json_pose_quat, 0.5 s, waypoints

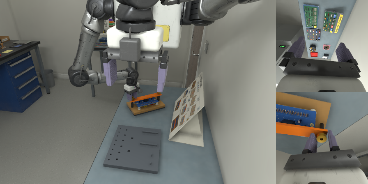R -109 -128 108, 0 0 -100, 85 -53 0, 34. L 609 89 606, 0 0 -100, 0 100 0, 94. Base. Camera 948 179 779, -84 -21 -50, -24 97 0
{"right": {"position": [-0.109, -0.128, 0.108], "rotation": [0.001, -0.873, -0.487, -0.002], "gripper": 0.034}, "left": {"position": [0.609, 0.089, 0.606], "rotation": [0.000, -0.001, 1.000, 0.000], "gripper": 0.094}, "base": [0.000, 0.000, 0.000]}

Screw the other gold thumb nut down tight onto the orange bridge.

{"right": {"rotation": [0.000, -0.875, -0.484, -0.002], "gripper": 0.016}}
